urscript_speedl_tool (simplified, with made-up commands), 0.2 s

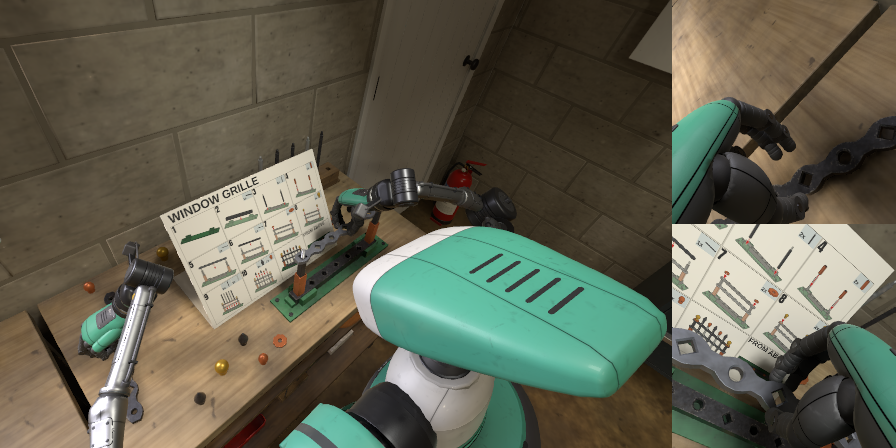R 116 629 606, -2 100 -2, -69 0 73, 21, tips 13 29 124, 24 64 125, 5 66 125, -10 42 56, -20 37 58. L -352 767 340, 0 100 2, 86 -1 51, 39, tips 14 -20 124, 24 -74 126, 6 -74 126, -10 -40 66, -22 -40 59. Base. Camera 815, 11 71 69, 99 -15 0

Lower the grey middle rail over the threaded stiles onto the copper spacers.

right: speedl(in_tool([-0.001, -0.001, 0.023, 0.00, 0.00, 0.00]), a=5)
right: rq_move(237)
right: set_thumb([0.000, 0.000, 0.000])
right: set_index([0.000, 0.000, 0.000])
right: set_middle([0.000, 0.000, 0.000])
right: set_ring([0.000, 0.000, 0.000])
right: set_little([0.000, 0.000, 0.000])
left: speedl(in_tool([0.000, 0.000, 0.000, 0.00, 0.00, 0.00]), a=5)
left: rq_move(150)
left: set_thumb([0.000, 0.000, 0.000])
left: set_index([0.000, 0.000, 0.000])
left: set_middle([0.000, 0.000, 0.000])
left: set_ring([0.000, 0.000, 0.000])
left: set_little([0.000, 0.000, 0.000])
set_base([0.000, 0.000, 0.00])
